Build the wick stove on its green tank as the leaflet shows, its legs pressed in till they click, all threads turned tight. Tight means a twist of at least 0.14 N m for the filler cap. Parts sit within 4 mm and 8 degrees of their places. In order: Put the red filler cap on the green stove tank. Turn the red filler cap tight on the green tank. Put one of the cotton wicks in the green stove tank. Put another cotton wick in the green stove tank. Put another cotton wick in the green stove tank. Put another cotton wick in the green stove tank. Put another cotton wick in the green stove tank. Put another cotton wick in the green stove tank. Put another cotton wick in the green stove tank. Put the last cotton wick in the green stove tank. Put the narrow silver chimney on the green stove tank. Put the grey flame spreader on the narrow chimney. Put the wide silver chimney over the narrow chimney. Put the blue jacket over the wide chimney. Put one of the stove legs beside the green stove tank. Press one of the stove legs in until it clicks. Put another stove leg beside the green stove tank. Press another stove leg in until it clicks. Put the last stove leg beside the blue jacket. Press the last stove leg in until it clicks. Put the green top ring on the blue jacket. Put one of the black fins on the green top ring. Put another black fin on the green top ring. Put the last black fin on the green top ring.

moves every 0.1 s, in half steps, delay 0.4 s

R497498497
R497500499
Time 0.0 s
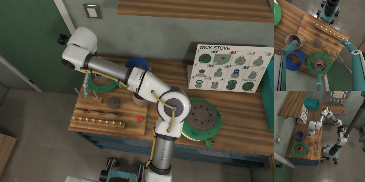C564 R450686355500600500402500518175t500404700i583548700m417548700e523629302

hold
Re501498502
Re503492501
Re503486501
Re503484501
Re503482501
R497502499e503480501
Re504476500
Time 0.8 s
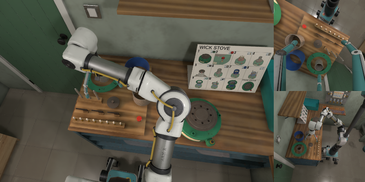C564 R450687355500600500402500518175t500404700i583548700m417548700e523628302

Re504472500
Re504470500
Re505470502
Re503468503
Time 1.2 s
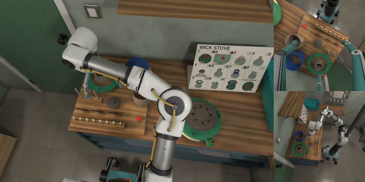C564 R450687355500600500402500518175t500404700i583548700m417548700e523624301

Re504468505
Re504466505
Re504466505
Re504466505
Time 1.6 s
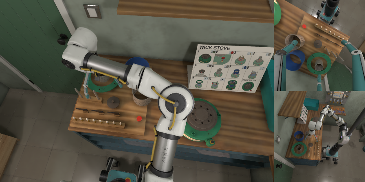C564 R450687355500600500402500518175t500404700i583548700m417548700e524619301

Re504466505
Re505466506
Re503464507
R497498497e503464507
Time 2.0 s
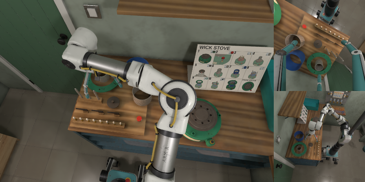C564 R450687355500600500402500518175t500404700i583548700m417548700e524614302

Re503464507
Re503466507
Re504468509
Re502468510
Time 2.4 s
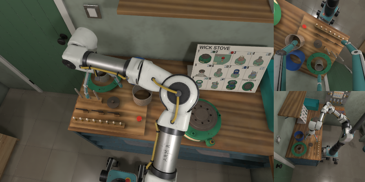C564 R450687355500600500402500518175t500404700i583548700m417548700e525609302

R497498497e501472508
Re501476506
Re502484505
R498496496
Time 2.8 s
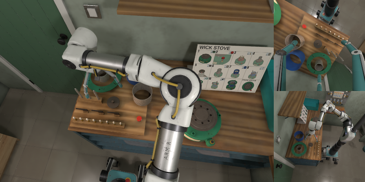C564 R450687355500600500402500518175t500404700i583548700m417548700e525602304

Re502490504
hold
hold
hold
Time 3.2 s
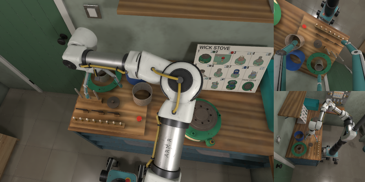C564 R450687355500600500402500518175t500404700i583548700m417548700e525599305

hold
hold
B501506501
B503518503
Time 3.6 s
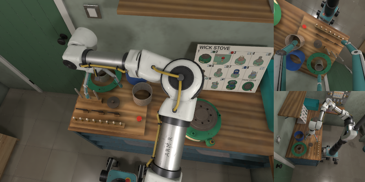C564 R450687355500600500402500518175t500404700i583548700m417548700e525598305

B505534506
B506548509
B507557510
B508559510
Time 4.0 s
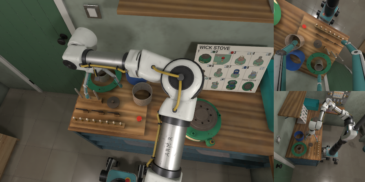C564 R449686355499600500402499518175t500404700i583548700m417548700e522598306

B508554510
B506542508
B504527505
B502510502
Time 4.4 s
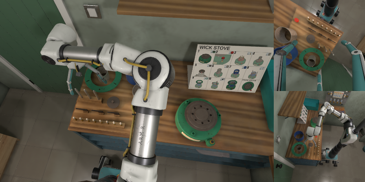C564 R421687363500600500401500515175t500404700i583548700m417548700e496598315

R524494494
hold
hold
hold
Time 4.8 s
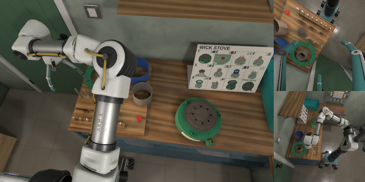C564 R404687367501600499401501514175t500404700i583548700m417548700e486598319

hold
hold
hold
hold
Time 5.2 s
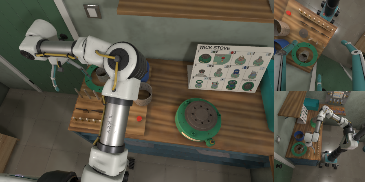C564 R410686366499600500401499514175t500404700i583548700m417548700e487598319

hold
hold
R499498498 B500500500
R496500502503500501500
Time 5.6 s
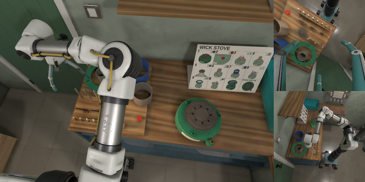C564 R407687366500600500401500514175t500404700i583548700m417548700e485598320

R493504508503498503500
R490508516508496507500
R491512524511494510500
R490514531517494514500
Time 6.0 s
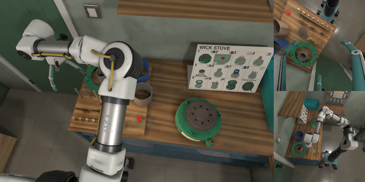C564 R408686366500600500401500514175t500404700i583548700m417548700e485598319

R484518538522492519500
R479518542526488523500e539520498
R474518545529484526500e545524497
R470514544532480532500e552526494
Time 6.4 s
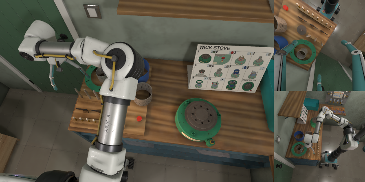C564 R407688370495600505401495511175t500404700i583548700m417548700e487600320

R463510539535476535500e558532493
R457506530537470538500e565540493
R450498516539464542500e569542489
R442490498538460546500e573548487
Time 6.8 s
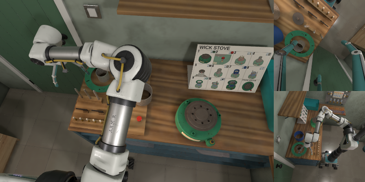C564 R403691378482597518402481503175t500404700i583548700m417548700e493603319

R437478478540454550500e577548481
R432456465545450552500e576550479
R434428466551450550500e571544477
R439396477556452547500e563542478
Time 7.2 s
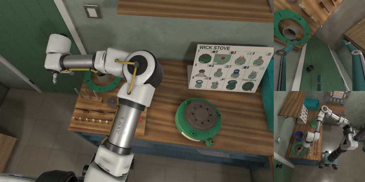C564 R394691383459586531409463481175t500404700i583548700m417548700e503608318

R446378483561452543500e550532480
R454372475565450537500e546534481
R462378454565448532500e544530480
R472392429564444526500
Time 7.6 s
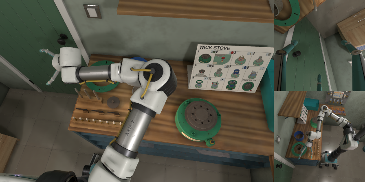C564 R383681380432563536429452449175t500404700i583548700m417548700e513614315

R482412407564440520500
R495438386563436513500e544532476
R506466372560434506500e539530476
R517492367558434498500e538530476
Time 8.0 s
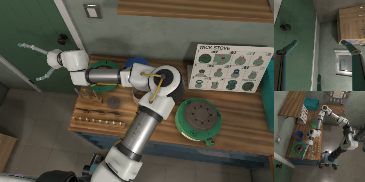C564 R376660375413538533454464419175t500404700i583548700m417548700e519618312

R528500382558438492500e536528477
R534488415561446485500e529518481
R539476456562456483500e519510485
R545476493564466478500e517508488
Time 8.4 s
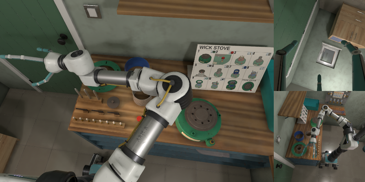C564 R375652356404526513485492402175t500404700i583548700m417548700e525622308

R554484517562476472500e514502487
R564510526558478463500e513504490
R579554515554476449500e514498487
R600606494549466434500e514494487
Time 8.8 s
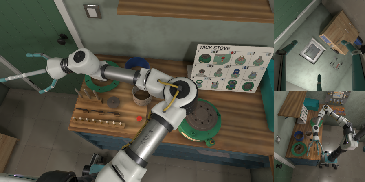C564 R381649345405532498510524403175t500404700i583548700m417548700e529624305

R624644477544460423500e516484482
R643658471537458416500e514480483
R657650478529460414500e514478483
R664632485524466417500e510480484
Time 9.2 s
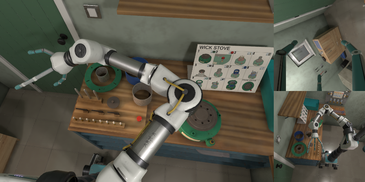C564 R392656347415553498531546417175t500404700i583548700m417548700e531623304

R665610496519470421500e509484487
R658588501515476427500e508484488
R645566505512480435500e507488490
R630548507511484442500e505486491
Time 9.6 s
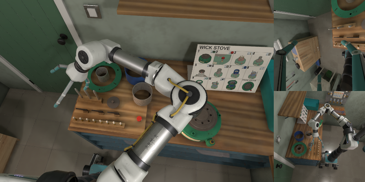C564 R417682343446584496565539435175t500404700i583548700m417548700e533621301

R613534508508488450500e505486491
R593522506505490458500e504490494
R572514505505494467500
R550508504503496477500
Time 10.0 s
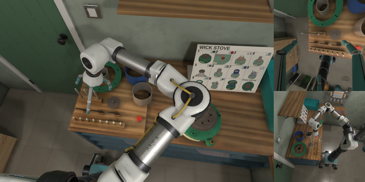C564 R443695344478598498582517445175t500404700i583548700m417548700e534619299

hold
R513500499
hold
hold
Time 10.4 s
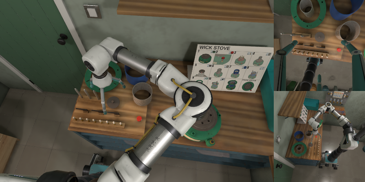C564 R457699345497600500586502449175t500404700i583548700m417548700e534617299

hold
hold
hold
hold
R495496498
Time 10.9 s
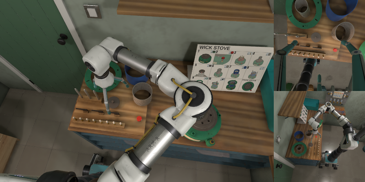C564 R459699345500600500586500449175t500404700i583548700m417548700e534617298

R492496497
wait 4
R517510490t500503500i498499500m502499500
R538524478t500508500i493496500m507496500
R568546465t500512500i490494500m510494500
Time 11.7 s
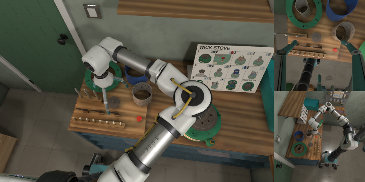C564 R458699345500600500586500449175t500404700i583548700m417548700e534617299

R587562454t500511500i490494500m510494500
R600576449t500511500i490495500m510495500
R602586445t500511500i490495500m510495500
R601594448t500511500i491495500m509495500
R599598451t500511500i491494500m509494500e556548411
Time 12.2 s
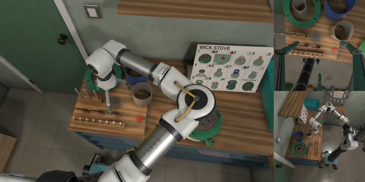C564 R465703342500600500586500449159t500414700i574543700m426543700e540620293

R588602462t500511500i491494500m509494500
R572604474t500511500i490494500m510494500
R552610488t500511500i490495500m510494500
R531614495t500511500i490494500m510494500
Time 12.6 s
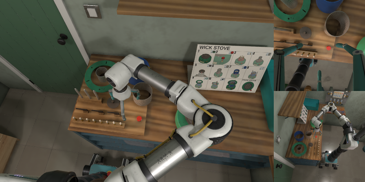C564 R480716334499600500586500449131t500429700i562536700m438536700e550628279

R514602498t500511500i490494500m510494500
R505582498t500512500i490494500m510494500
R501554497t500512500i490494500m510494500e495516509
R499530498t500505499i493496499m507496499
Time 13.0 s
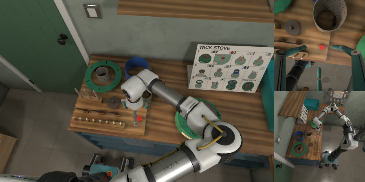C564 R491732330499600500586500449102t500443700i550529700m450529700e554635273

Rt500522496i473484494m527484494
Rt500502500i498499500m502499500
Rt500498501
hold
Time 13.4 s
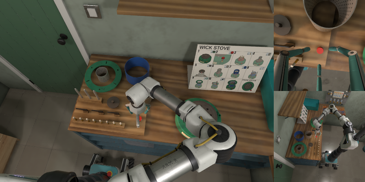C564 R493745330500600499586500449073t500458700i538522700m462521700e553638275

hold
hold
hold
R500512500t500505500i496498500m504498500
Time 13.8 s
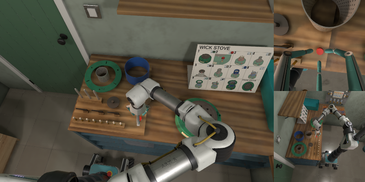C564 R493746330500600500586500449062t500462699i532519699m468518699e553638275

R503526503
R503536503t500505500i496498500m504498500
R501536502t500505500i496497500m504498500
R500532500t500505500i496497500m504498500
R498528496t500505500i496497500m504497500
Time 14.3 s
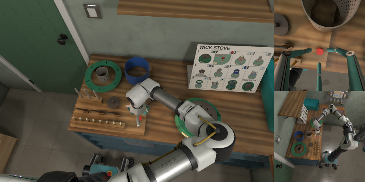C564 R493748330500600500586500449059t500465700i532518700m468518700e553639275

R497520497t500505500i495498500m504497500
R497510499t500505500i495498500m504497500
Rt500505500i495498500m505498500
Rt500505500i496497500m505498500
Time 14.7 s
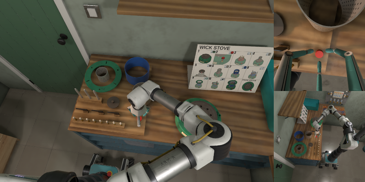C564 R494753331500600500586500449048t500471700i527515700m473516700e552641277

Rt500505500i496497500m505498500
Rt500505500i496497500m504497500
Rt500505500i496498500m504497500
Rt500501500i499500500m501499500
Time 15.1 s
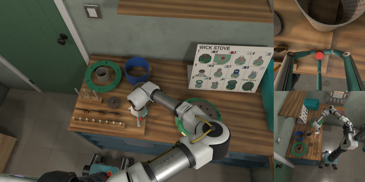C564 R494755331500600500586500449036t500477700i521513700m478513700e552642277

Rt500504498i494497498m506496498
Rt500508497i489493496m512493496
Rt500511496i485491494m515492494
Ri486492495
Rm514492495
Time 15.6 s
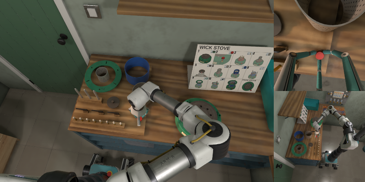C564 R494755331500600500586500449029t500481700i519511700m481511700e552642277

hold
R498494496
R498476496
R502456495
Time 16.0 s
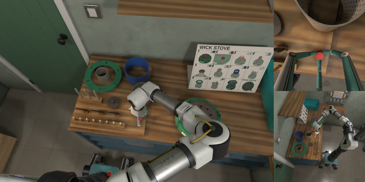C564 R494755331500600500586500449026t500482699i518510699m482511699e552642277

R516438491
R534428483
R564424471
R589422458
R610428448i485494495
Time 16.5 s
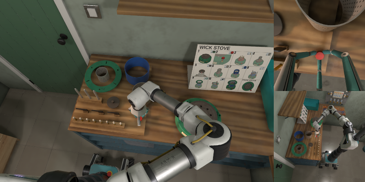C564 R494752330500600500586500449026t500482699i518510699m482511699e553640275

R621432443
R628442438
R630446437
R631454436
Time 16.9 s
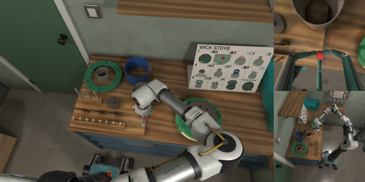C564 R504740326500600500586500449026t500482699i518510699m482511699e559637260

R633456436
R635462435
R634466433e488522385
R636472432e485528395
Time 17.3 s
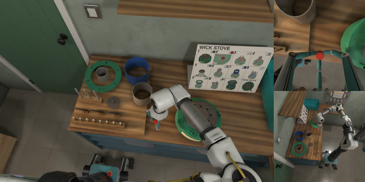C564 R523732317499600500586501449027t500482698i517510699m482510699e562638237

R636476432
R637486434
R638494436i486492495m515493495
R637502443
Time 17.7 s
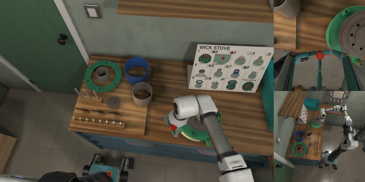C564 R544726307499600500586501449027t500482698i517511699m482510699e561641219

R630510448e491512469
R611512459
R587514470
R555514482
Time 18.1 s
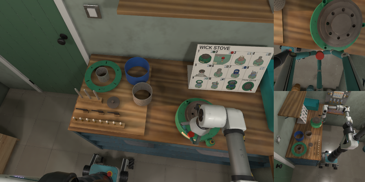C564 R565724298499600500586501449027t500482698i518510699m482511699e558644208

R528518490
R509516496t500509498i485494495
R499512498
R497506499
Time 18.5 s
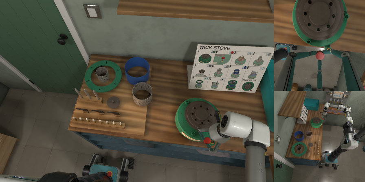C564 R582727291499600500586501449026t500482698i518510699m482511699e557645206

hold
hold
hold
hold
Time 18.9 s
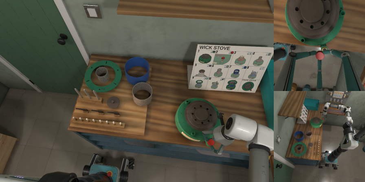C564 R584729290500600500586500449027t500482699i518510699m482511699e558645206

R497480499
R499468498
R507468501
R515478504
R526492510
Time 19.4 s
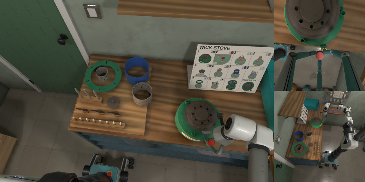C564 R585730291500600500586500449027t500482699i518510699m482511699e558645206

R533502514i484495495m514492495
R527512512
R516518506
R505516502
